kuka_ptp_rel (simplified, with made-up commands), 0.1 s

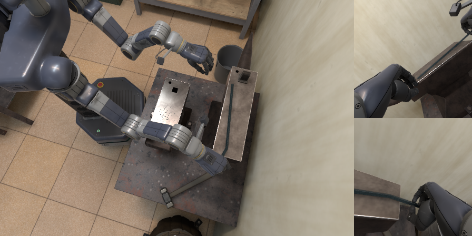R joints 33 57 -1 75 0 -78 10, 617 -527 842, 29 -9 -95, 74 -62 28, 1, tips 17 34 107, 18 57 108, 7 44 69, -10 41 61, -22 40 55. L joints -35 55 -3 81 -9 -70 9, 600 -150 894, 44 -22 -87, -78 39 -50, 3, tips 15 -38 125, 21 -56 126, 4 -55 125, -12 -56 122, -27 -58 109. Torso joints 354. Camera 447 -604 1646, 3 32 -95, 100 -8 0

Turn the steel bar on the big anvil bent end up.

R: PTP_REL {A1 -0.07, A2 2.04, A3 -0.05, A4 -2.30, A5 -0.08, A6 -1.93, A7 -0.11}
R: GRIP(0.4)
